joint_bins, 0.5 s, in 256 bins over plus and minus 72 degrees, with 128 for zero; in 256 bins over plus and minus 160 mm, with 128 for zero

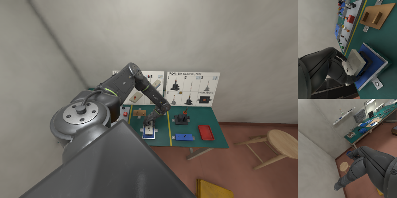R joints 16 129 13 131 75 -69 172, 461 -348 664, 91 16 -37, 7 -97 -25, 81, tips 13 -10 103, 18 89 104, 3 90 105, -11 90 102, -24 88 86. L joints 74 39 -129 84 -72 79 -17, 314 264 68, -36 -35 -86, 70 -72 0, 31, tips 12 -9 104, 12 -68 105, 6 -38 52, -8 -36 47, -18 -35 43. Torso joints 882. Base. Head 45 51. Camera 107 53 747, 44 45 -78, 71 -70 0

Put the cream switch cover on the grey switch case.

128 128 128 128 128 128 128 255 128 128 128 128 128 128 128 128 128 128 128 128 128 128 128 126 125 129 123 131 131 125 50 128 128 128 128 128 128 128 128 128 128 128 128 128 128 128 128 128 128 128 128 128
